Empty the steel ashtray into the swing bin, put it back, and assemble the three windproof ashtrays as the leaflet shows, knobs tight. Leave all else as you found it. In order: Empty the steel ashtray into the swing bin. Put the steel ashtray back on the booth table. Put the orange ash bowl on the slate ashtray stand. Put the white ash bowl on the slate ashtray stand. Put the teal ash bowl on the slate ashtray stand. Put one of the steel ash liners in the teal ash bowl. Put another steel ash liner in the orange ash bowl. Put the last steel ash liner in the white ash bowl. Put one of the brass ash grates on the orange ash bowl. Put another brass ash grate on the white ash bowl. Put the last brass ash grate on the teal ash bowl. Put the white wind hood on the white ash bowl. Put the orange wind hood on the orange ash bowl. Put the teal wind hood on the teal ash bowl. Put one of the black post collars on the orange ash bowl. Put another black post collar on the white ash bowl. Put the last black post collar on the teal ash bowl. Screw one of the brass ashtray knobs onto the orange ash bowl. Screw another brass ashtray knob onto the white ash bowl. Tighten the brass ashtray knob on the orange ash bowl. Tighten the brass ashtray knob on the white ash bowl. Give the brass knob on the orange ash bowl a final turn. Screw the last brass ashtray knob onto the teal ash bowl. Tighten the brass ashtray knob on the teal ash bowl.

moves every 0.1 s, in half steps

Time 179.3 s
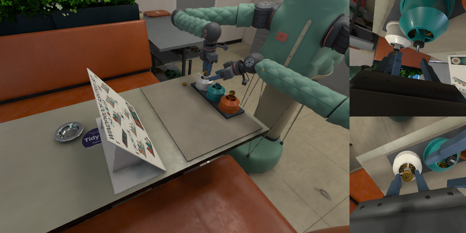C542 R545622476500600500535500406037e509578596 L551617460434557549441500419072e670590335

R502494500500388500500 L551490406500482500500
R502494500500390500500 L556498410500484500500
R504494501500388500500 L560508411500484500500
R504494499500390500500e497496496 L564518419500484500500
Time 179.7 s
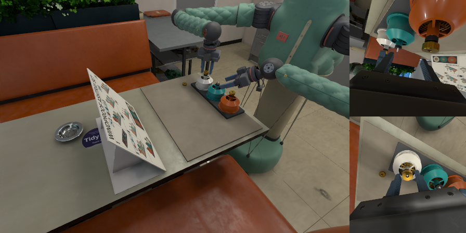C542 R545621476500600500595500469037e509578596 L562616438428557540452501412072e693588330

R502494500500388500500 L560530431500484500500
R502492500500390500500 L547538454500488500500
R500494502500388500500 L530544471498490500500
R500494502500388500500e499498494 L512542488498492500500e515520504
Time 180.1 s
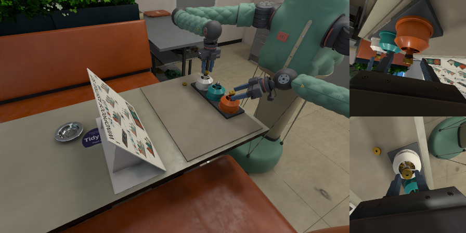C542 R545620476500600500593500537037e509577596 L571622427425557533460501408072e711591329

R500494502500388500500 L502534498500494500500
R500494502500388500500 L498524502
R500494502500388500500 L500518502
R502492502500390500500e499496492 L502514502
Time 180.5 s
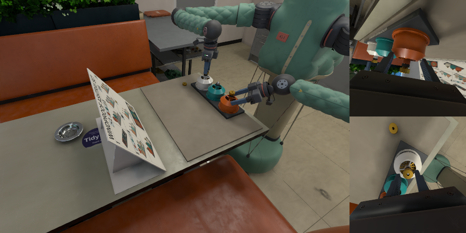C542 R545619476500600500530500596037e509576596 L572628425423557530463500407072e712594330

R502492502500386500500e499496492 L500516502500500498500
R500494500500390500500e499498492
R500496500500400500500
R500496500500416500500
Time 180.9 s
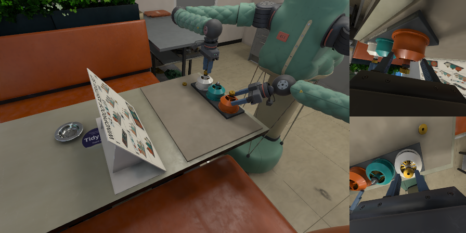C542 R545618476500600501454500589037e509575595 L572628425423556531463500407073e712594330

R502492498500440500500
R505486493500462500500
R511482482500478500500
R519484470500480500500
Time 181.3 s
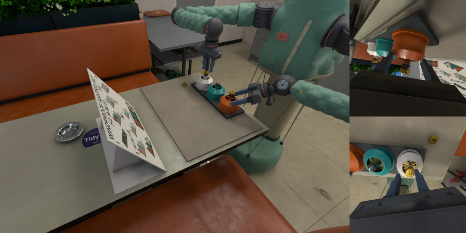C542 R546616474500600501428499569037e508575592 L572628425423556531463500407073e712594330

R525488457500474498500e489494443
R530490448500468498500
R531490442500466500505
R533492442498466500500
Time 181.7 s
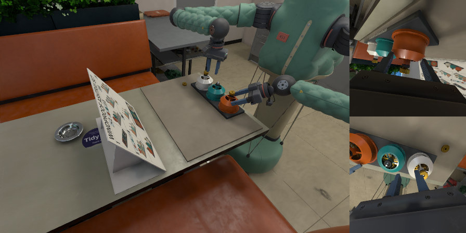C542 R551614463500600501415500553037e506574579 L572628425423556531463500407073e712594330

R535494442498464500500
R533496444500464500500
R531498444500464500500
R533498442500464500500
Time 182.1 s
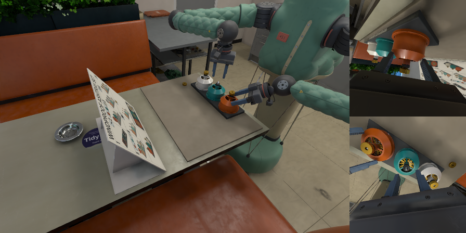C542 R558614451500600501404500529042e505574563 L572628425423556531463500407073e712594330

R533498442498464500500
R533498442498464500500e506500426
R531500444500464500500e508496426
R531500444500466500500
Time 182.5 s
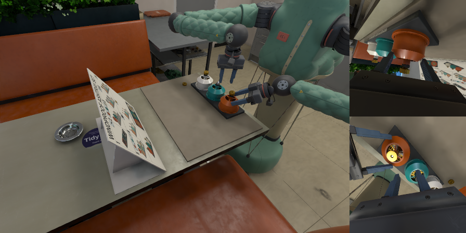C542 R564614438500600501400500503042e505574548 L572629425423556531463500407073e712594330

R530500448500468498500
R525498457498472498500
R519500468498478500500
R516500475498482500500
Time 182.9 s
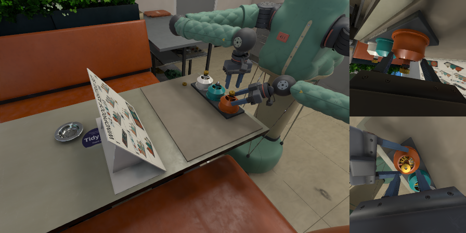C542 R569614428500600501401500483042e507574537 L572629425423556531463500407073e712594330

R512498484500488500500
R503498493
hold
hold
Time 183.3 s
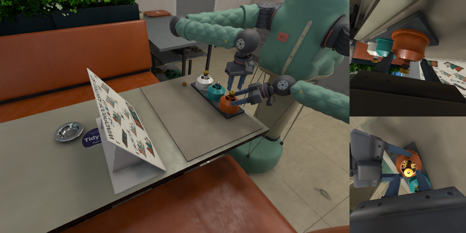C542 R570614426500600501402500478042e508574533 L572629425423556531463500407073e712594330

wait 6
R499498506
hold
hold
hold
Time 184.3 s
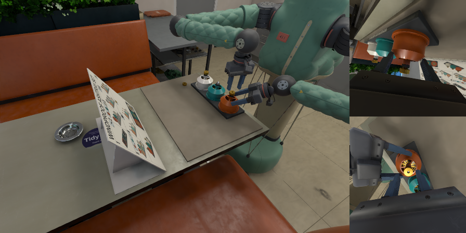C542 R570614426500600501402500478042e508574534 L572629425423556531463500407073e712594330

R497516505
R495532505
R495540505
R499532504498500500500
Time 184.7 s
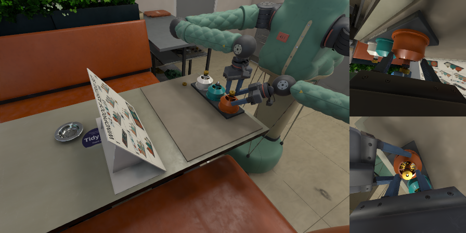C542 R570621427500600501402500478042e508577535 L572629425423556531463500407073e712594330

R499518504
hold
R500500502
R500498502500500500476
R500498502
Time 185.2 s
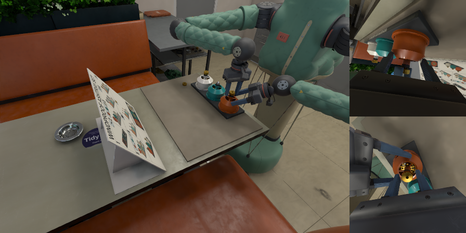C542 R570623427500600500402500478042e508579536 L572629425423556531463500407073e712594330

hold
hold
hold
hold
R498498502500506500500
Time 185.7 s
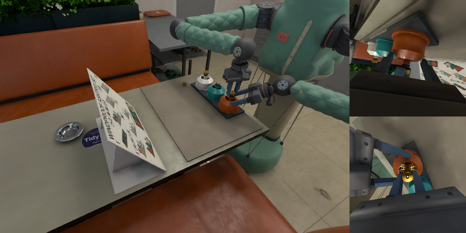C542 R570622427500600500402500478027e508579535 L572629425423556531463500407073e712594330

R498500502500528500500
R498502502500556500500
R498502502500584500500e502508498
R498504502500604500500
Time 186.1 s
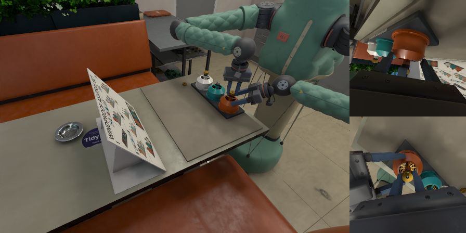C542 R570622427500600500403500522027e508580535 L572629425423556531463500407073e712594330

R498504502500616500500
R496504503500616500500
R496504503500618500500e500514502
R496504503500620500500
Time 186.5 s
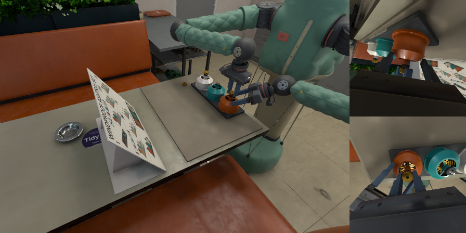C542 R570623426500600500450500587027e508582535 L572629425423556531463500407073e712594330

R494504503500616500500
R494504503500616500500
R495504505500618502500
R495504505500618502500e503512495
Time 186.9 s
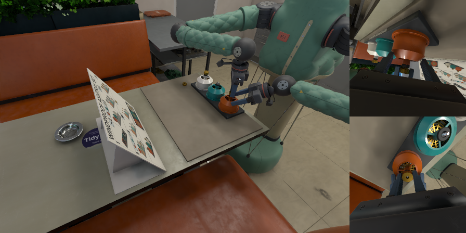C542 R570623426500600500530500595027e508585535 L572629425423556531463500407073e712594330

R495504505502616502500
R495504507502616500500
R495504507502616500500
R495504507502618502500
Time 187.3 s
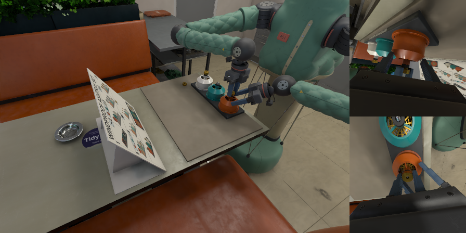C542 R570623426501600499590500543027e509587535 L572629425423556531463500407073e712594330

R497504507502618502500e503514495
R497504507502616500500
R497504507502618500500
R497504509502618500500
